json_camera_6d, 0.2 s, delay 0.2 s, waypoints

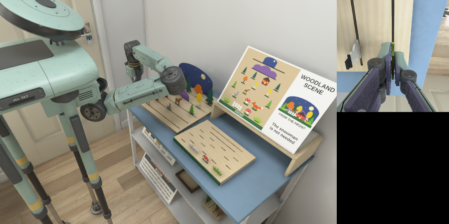R -185 -141 1344, -1 77 64, -76 41 -51, 3. Base. Camera 824, 1 -77 -63
{"arm": {"position": [-0.185, -0.141, 1.344], "rotation": [0.654, 0.487, -0.579, -0.756, 0.413, -0.508], "gripper": 0.003}, "base": [0.000, 0.000, 0.000]}

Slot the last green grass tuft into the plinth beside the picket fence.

{"arm": {"position": [-0.181, -0.144, 1.335], "rotation": [0.650, 0.488, -0.582, -0.760, 0.411, -0.504], "gripper": 0.000}, "base": [-0.001, 0.000, 0.000]}
